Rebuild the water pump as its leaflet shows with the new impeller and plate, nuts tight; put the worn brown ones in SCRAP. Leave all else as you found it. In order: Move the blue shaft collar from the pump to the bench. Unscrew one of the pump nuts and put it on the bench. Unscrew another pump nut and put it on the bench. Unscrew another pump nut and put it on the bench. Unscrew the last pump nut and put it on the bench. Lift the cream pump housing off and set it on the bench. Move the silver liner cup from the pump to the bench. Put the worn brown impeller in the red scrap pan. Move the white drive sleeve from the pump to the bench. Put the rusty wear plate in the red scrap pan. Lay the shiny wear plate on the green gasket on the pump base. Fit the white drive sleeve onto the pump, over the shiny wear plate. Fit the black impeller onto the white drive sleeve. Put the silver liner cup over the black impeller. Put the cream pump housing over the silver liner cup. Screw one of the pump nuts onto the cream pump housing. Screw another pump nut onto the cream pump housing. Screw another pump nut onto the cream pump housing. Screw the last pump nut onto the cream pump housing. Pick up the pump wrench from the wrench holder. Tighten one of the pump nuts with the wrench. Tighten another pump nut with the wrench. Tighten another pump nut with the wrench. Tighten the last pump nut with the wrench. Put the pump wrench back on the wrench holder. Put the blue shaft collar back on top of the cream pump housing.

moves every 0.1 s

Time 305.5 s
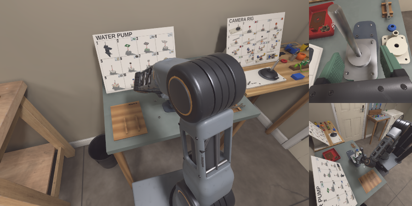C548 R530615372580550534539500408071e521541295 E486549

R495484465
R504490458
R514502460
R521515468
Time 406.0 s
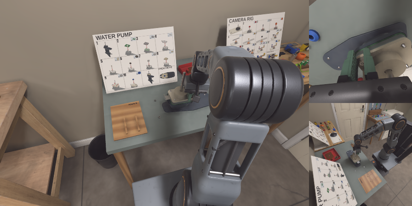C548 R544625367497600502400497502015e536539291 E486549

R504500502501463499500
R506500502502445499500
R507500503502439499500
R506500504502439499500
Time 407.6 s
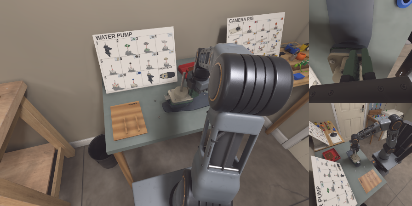C548 R547625373497600501546502411009e538540296 E486549

R501500495499537501500
R500500493498555501500
R499500492498561501500
R497500493498562501500
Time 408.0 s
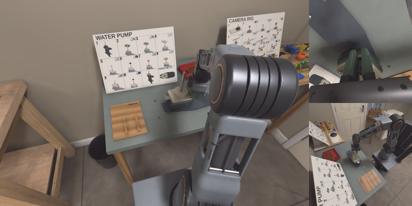C548 R548625370497600502471501404009e537540294 E486549

R496500494498562502500
R494500495498562502500
R493499496498561502500
R493499498498558501500
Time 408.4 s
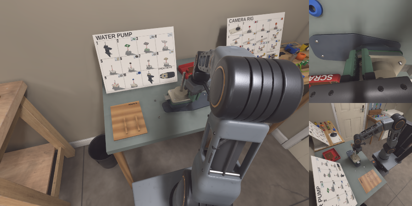C548 R546625368497600502408498461009e537539292 E486549

R493499499498551501500
R495499501499536501500
R498499501500518501500
R499499501500505501500
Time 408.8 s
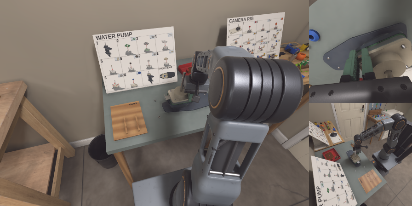C548 R544625367497600501400497503009e536539291 E486549

hold
hold
R500499501501500500510
R500499501501500500506
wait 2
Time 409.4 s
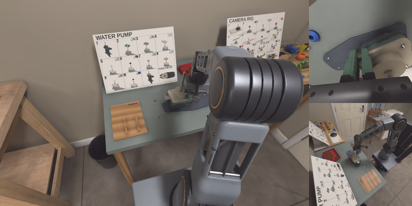C548 R544625367497600501400497503011e536539291 E486549

hold
hold
R502500501500487500500
R505500502501463500500
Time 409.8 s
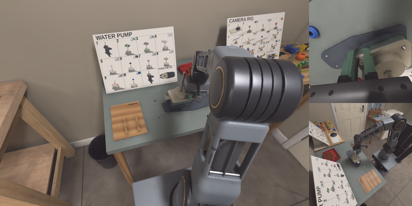C548 R544625368497600501401497490015e536539291 E486549

R506500502502445500500
R506500503502439499500
R506501505502439499500
R505501506502439499500
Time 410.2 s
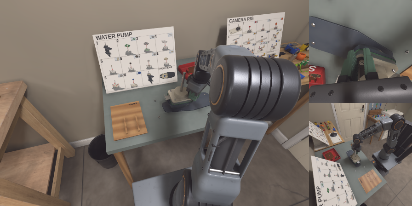C548 R547625369496600501444499417015e537539293 E486549

R503500506502439499500
R501500507502438499500
R500500507502442499500
R497500507502449499500
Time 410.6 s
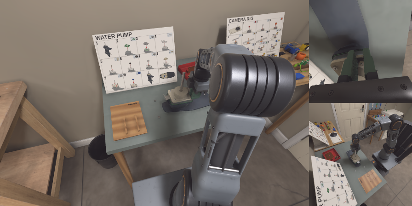C548 R548625372497600501525502403014e538540295 E486549

R497500505502464499485
R499500503501483500500
hold
hold
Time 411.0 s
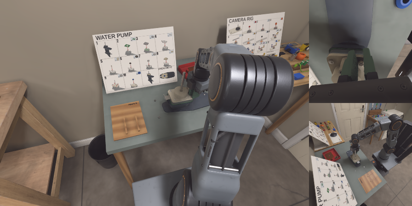C548 R547625373497600502547503412011e538540296 E486549

hold
hold
R500500498500514501500
R500500495499537501500
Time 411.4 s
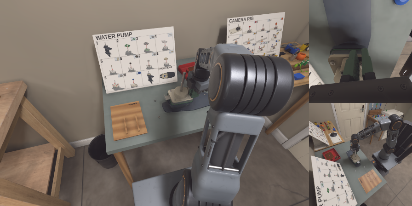C548 R548625372497600502535503406009e538540296 E486549

R500500493498555501500
R499500492498561501500
R497500493498562501500
R496499493497562502500
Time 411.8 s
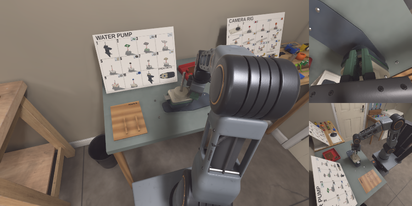C548 R547625369498600502452500413009e537539294 E486549

R494499495498562502500
R493499496498563501500
R493499498498558501500
R493499499498551502500
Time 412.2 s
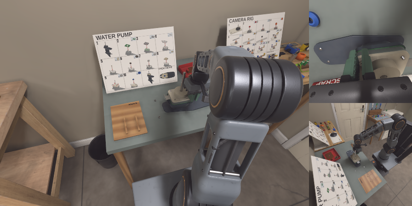C548 R545625367498600501402498479009e537539292 E486549

R495499501499537502510
R498499501500518501506
hold
hold
